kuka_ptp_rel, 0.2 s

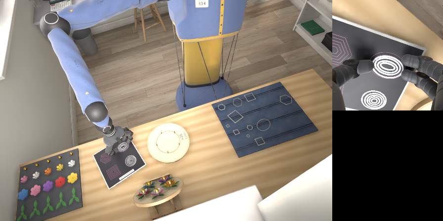R joints 106 63 -126 95 -67 5 -14, 720 -575 797, -1 0 -100, -70 71 1, 49, tips 0 -36 162, 15 34 163, -15 37 163. Torso joints 661. Base. Camera 1193 -225 1848, -53 -7 -84, 7 99 -13

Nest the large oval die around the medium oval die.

PTP_REL {A1 0.03, A2 0.14, A3 0.00, A4 0.03, A5 -0.05, A6 -0.03, A7 -0.11}
GRIP(46.0)
